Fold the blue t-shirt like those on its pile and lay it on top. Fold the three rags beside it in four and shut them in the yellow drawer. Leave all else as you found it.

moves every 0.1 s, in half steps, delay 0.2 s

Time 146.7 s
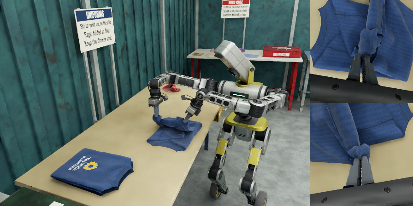C522 R492673615501600500452500413004e519627682 L535673592457587523548500588006e624638550

R493522471 L493522473
R493522471 L493522473
R493524471 L493524473502500502500
R491526471500500502500 L495526472
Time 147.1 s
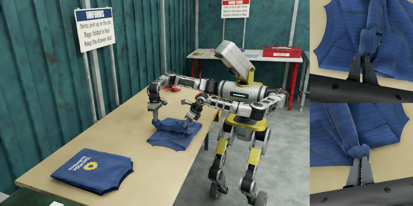C522 R491678609501600500451500413004e518627676 L534678586457587523548500588006e625642549

R489528471 L495528470500500500500
R491530471 L493528471
R491530471e499500468 L493528473
R491530471 L493528473
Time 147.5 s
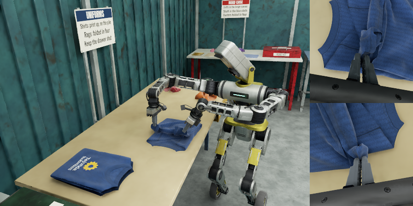C522 R489684603500600500452500413004e517629669 L532684579456587524548500588006e626646548

R491530471 L493528471
R491530471 L493530473
R491528473 L493526475
R496518482 L496516484
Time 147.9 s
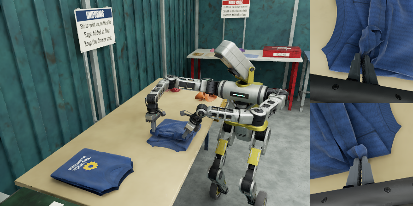C522 R487691596500600500451500413004e517630662 L531690573456587524548500588006e626649548

hold
L500500498
R498500500
hold
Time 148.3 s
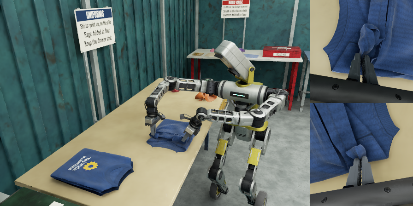C522 R486693594500600500451500413004e517631659 L530693571456587524548500588006e626650548

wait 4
R500504500 L500502500
R498506498 L500504498
R498508498500498500500 L502506496
R498506498500498500508 L502506496500500500506
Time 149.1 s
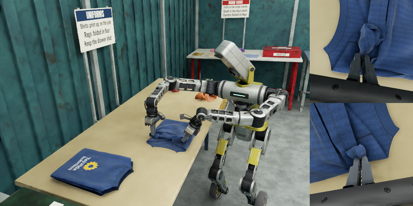C522 R486694594500600500451500413004e517631659 L530693571456587524548500588006e626651548

R498504496 L500504496
R498502496500500500517 L498502496500500500512
R499500494 L498500496
R500500496500500500510 L498498496500500500510
